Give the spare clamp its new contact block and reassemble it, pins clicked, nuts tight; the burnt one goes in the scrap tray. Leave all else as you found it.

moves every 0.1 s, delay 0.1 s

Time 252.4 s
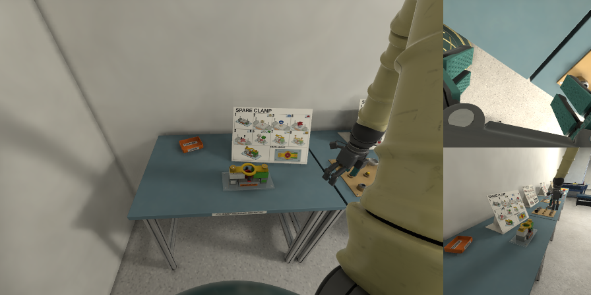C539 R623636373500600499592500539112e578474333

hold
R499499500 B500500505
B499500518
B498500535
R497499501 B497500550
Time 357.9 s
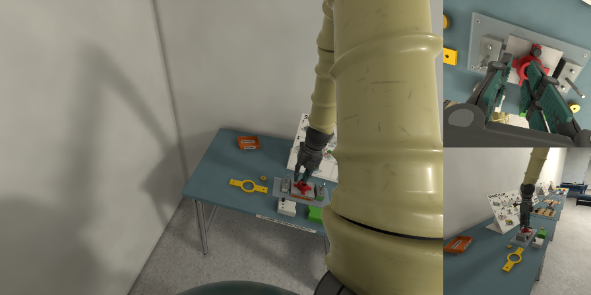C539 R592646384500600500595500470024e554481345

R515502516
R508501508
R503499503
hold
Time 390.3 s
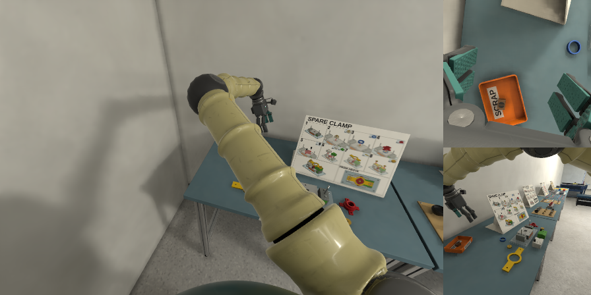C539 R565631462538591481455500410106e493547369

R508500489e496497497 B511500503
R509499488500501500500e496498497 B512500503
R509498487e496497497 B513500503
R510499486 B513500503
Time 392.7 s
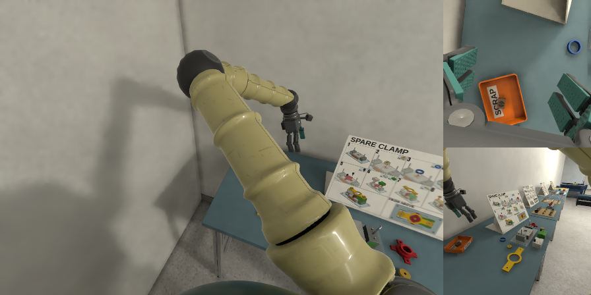C539 R596631421536591480450500413106e490532362

R511499484499501500500 B514500503
R510500485 B513500503
R509500488500501500500 B512500503
R508499488 B511500503
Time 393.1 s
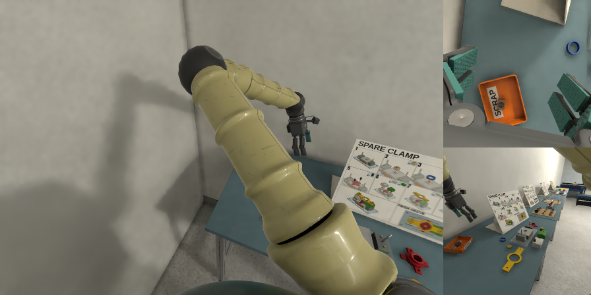C539 R600631415536591479449500414106e491530362

R508499488500501500500 B510500502
R507500489 B509500502
R507500490 B509500502
R505499491 B508500502
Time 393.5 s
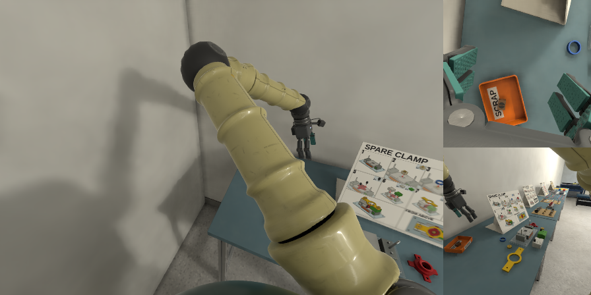C539 R604631410536591478448500414106e493528362

R504499493500501500500 B507500502
R504499493 B505500502
R504499494 B504500501
R503500495 B503500501
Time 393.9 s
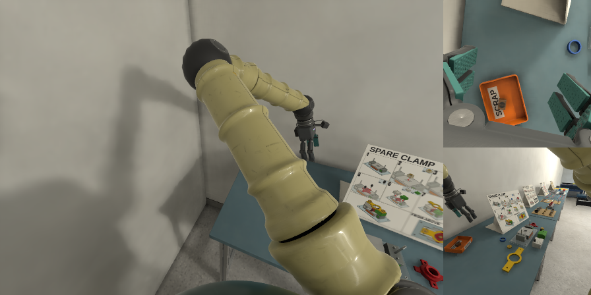C539 R606631407536591478447500415106e494527362

R503500497
R502499498 B501500500
Re499503501
hold
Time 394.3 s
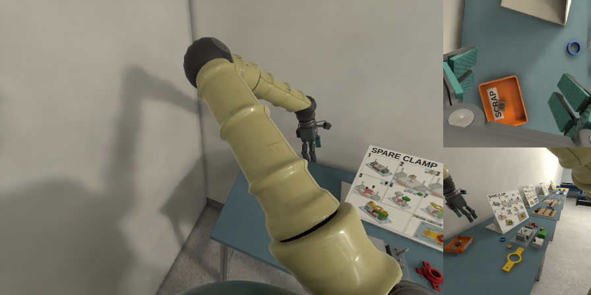C539 R607631406536591478447500415106e494526362

hold
hold
R501493499500500500460
R503485499501500501460
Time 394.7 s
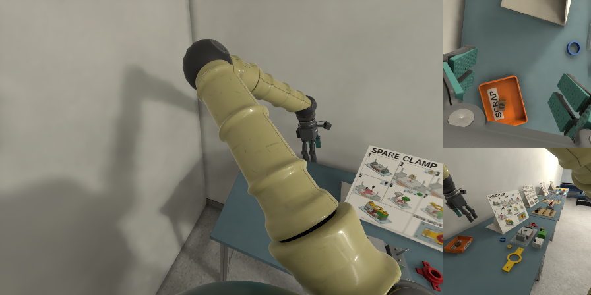C539 R607631406535591478447500415106e494527362

R508472498501501502460
R514462496502501502460
R520456494502501503472
R526455493502501504500e523470494
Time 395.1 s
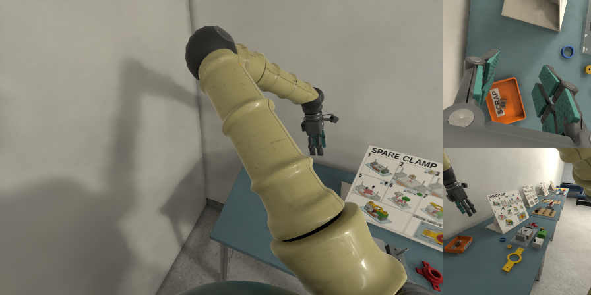C539 R611620405533592479447500415051e497519360

R533458492503502505500
R538464491503502505500
R543470489503502505500
R546475487503502505500
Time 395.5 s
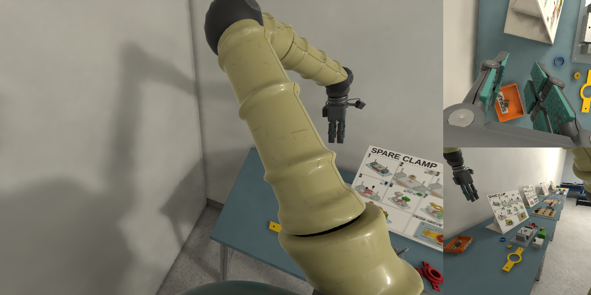C539 R624603402526595483445500417035e510506358

R548481487504502505500
R550486486504502505500e552483499
R551491485504502505500e554487499
R551495485504502505500e556488497
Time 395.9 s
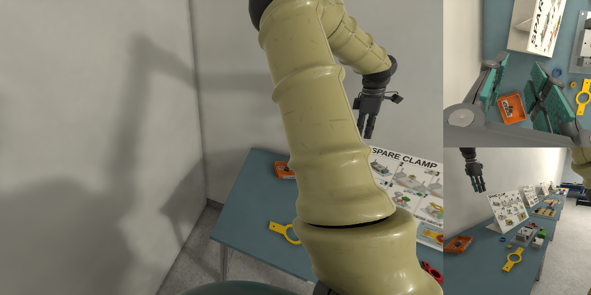C539 R645594396518597487442500418035e532496357

R551498485505502505500e558490495
R551501484505502505500
R551503483504502505500
R551504484504502504500
